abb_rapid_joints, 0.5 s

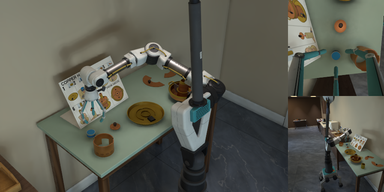R joints 119 -9 -101 78 114 -82 -58, 550 228 117, -1 0 -100, -78 62 0, 75, tips 0 -45 200, 38 22 200, -38 22 200. Torso joints 249. Base. Camera -800 1259 1449, 56 -60 -58, -73 -68 0
MoveAbsJ [119.0,-9.2,-100.5,77.8,114.1,-81.9,-58.4], vmax, fine, tool0;
g_MoveTo 75.1;
Set_thumb [0.0,-44.7,199.7];
Set_index [37.7,21.8,199.7];
Set_middle [-37.7,21.9,199.7];
Set_torso [249.4];
Set_base [0.0,0.0,0.0];

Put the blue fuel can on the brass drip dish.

MoveAbsJ [113.5,-14.0,-103.0,73.1,109.9,-78.8,-66.2], vmax, fine, tool0;
g_MoveTo 70.0;
Set_thumb [0.0,-41.1,199.7];
Set_index [36.0,20.9,199.7];
Set_middle [-36.0,20.9,199.7];
